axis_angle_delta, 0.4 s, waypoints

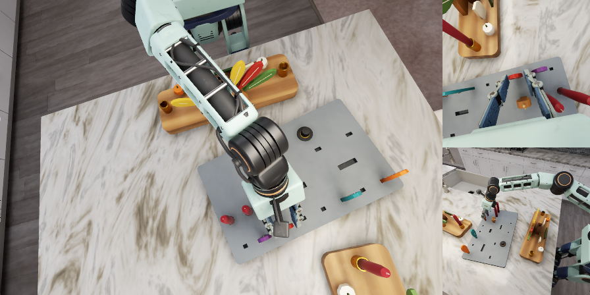R 812 119 103, 41 11 -91, 26 -97 0, 42. Camera 811 76 700, -33 -11 -94, 16 97 -17

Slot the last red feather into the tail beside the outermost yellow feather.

position: 0.0 -0.1 0.0; rotation: -0.15 -0.90 -0.41 0.1; gripper: 3.0
